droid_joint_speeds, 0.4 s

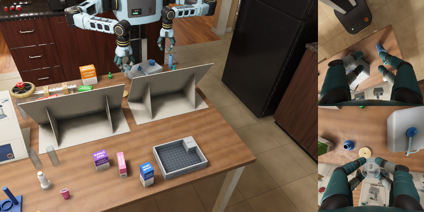R joints 89 52 -87 96 -91 92 127, 503 -249 1033, 0 -1 -100, -11 99 -1, 18, tips 19 -18 130, 19 17 131, -19 16 130, -19 -17 131. L joints 85 38 -88 127 -94 91 148, 341 77 1011, 0 0 -100, 52 86 0, 34, tips 19 25 131, 19 -25 131, -19 -25 131, -19 25 130. Torso joints 758. Base. Camera 1576 -543 1731, -68 32 -66, 40 91 3

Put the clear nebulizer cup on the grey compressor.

[0.01, -0.29, 0.03, 0.37, 0.05, 0.07, 0.50, 0.97, 0.000, 0.000, 0.000, 0.000, 0.000, 0.000, 0.000, 0.000, 0.000, 0.000, 0.000, 0.000, 0.00, 0.00, 0.00, 0.00, 0.00, 0.00, 0.00, 0.69, 0.000, 0.000, 0.000, 0.000, 0.000, 0.000, 0.000, 0.000, 0.000, 0.000, 0.000, 0.000, 0.000, 0.000, 0.000, 0.000]
